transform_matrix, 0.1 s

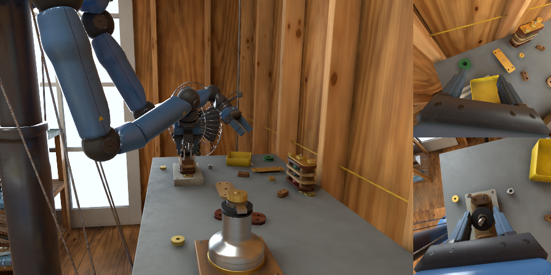R 388 126 958, 0 49 -87, 100 -1 0, 49. L 652 281 997, 58 -43 -69, -61 -79 -2, 70. Base. Camera 312 -972 1227, 13 97 -20, 99 -14 0
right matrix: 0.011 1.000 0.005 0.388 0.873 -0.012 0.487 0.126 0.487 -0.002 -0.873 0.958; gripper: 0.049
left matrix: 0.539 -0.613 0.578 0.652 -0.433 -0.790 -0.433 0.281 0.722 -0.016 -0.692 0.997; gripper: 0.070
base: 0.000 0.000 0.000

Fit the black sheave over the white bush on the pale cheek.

right matrix: 0.011 1.000 0.004 0.387 0.873 -0.012 0.487 0.125 0.487 -0.002 -0.873 0.955; gripper: 0.035
